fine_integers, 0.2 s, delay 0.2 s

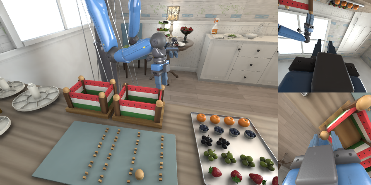R 526 -225 162, 19 -3 -98, -17 -98 0, 44. L 453 130 202, 54 -84 0, 84 54 0, 24. Base. Camera 768 -806 539, -46 68 -57, 83 55 -1
52635,-22518,16206,31027,-2713,3058,4414,45251,13007,20190,7841,14266,-7813,2377,0,0,0

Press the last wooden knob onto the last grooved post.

53720,-26576,19801,30962,-2834,3342,4414,45241,13008,20183,7842,14266,-7813,2377,-2,10,0
